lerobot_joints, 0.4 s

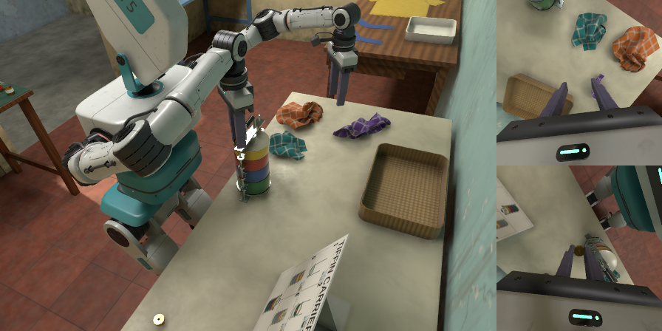R joints 120 10 -79 90 -59 105 -143, 349 9 292, 0 -1 -100, -76 65 0, 24. L joints 125 50 -110 70 108 -104 -125, 510 393 247, 0 0 -100, -59 81 0, 60. Torso joints 285. Base. Camera 737 -621 855, -38 65 -66, 89 45 -6
{"right_j1.pos": 120.1, "right_j2.pos": 10.2, "right_j3.pos": -79.4, "right_j4.pos": 90.1, "right_j5.pos": -59.4, "right_j6.pos": 104.5, "right_j7.pos": -142.9, "right_grip.pos": 19, "left_j1.pos": 124.9, "left_j2.pos": 50.0, "left_j3.pos": -110.2, "left_j4.pos": 70.2, "left_j5.pos": 108.0, "left_j6.pos": -104.2, "left_j7.pos": -125.2, "left_grip.pos": 47, "t1.pos": 284.8, "forward.pos": 0.0, "left.pos": 0.0, "turn_left.pos": 0.0}

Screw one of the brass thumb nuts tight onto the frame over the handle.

{"right_j1.pos": 120.5, "right_j2.pos": 3.6, "right_j3.pos": -76.9, "right_j4.pos": 88.2, "right_j5.pos": -59.3, "right_j6.pos": 104.2, "right_j7.pos": -146.8, "right_grip.pos": 9, "left_j1.pos": 124.9, "left_j2.pos": 49.9, "left_j3.pos": -110.2, "left_j4.pos": 70.1, "left_j5.pos": 108.1, "left_j6.pos": -104.2, "left_j7.pos": -125.3, "left_grip.pos": 47, "t1.pos": 284.7, "forward.pos": 0.0, "left.pos": 0.0, "turn_left.pos": 0.0}
